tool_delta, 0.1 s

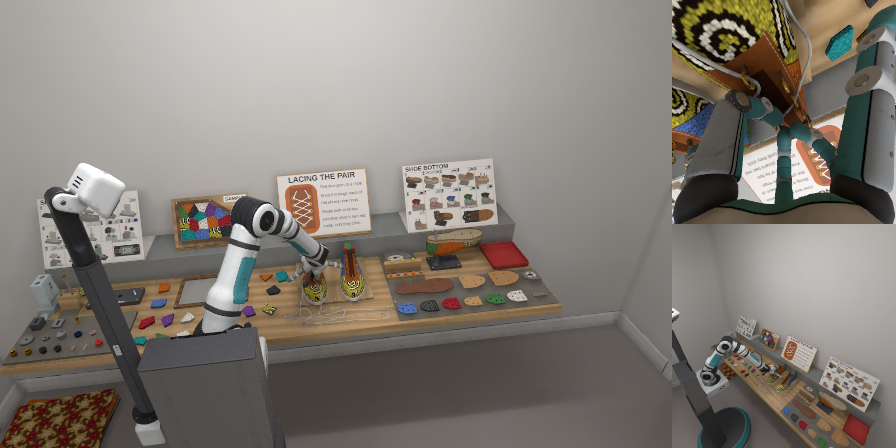R -148 1085 1435, -14 71 69, -23 -70 67, 14, tips 0 -16 133, 110 -36 132, 9 12 133, -9 12 133, -113 -36 129. Base. Camera 1203, -3 53 85, 100 5 0

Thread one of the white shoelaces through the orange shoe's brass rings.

R500497508500500500501t500500500i504499496m500500500r500500500l500500500 B500500500
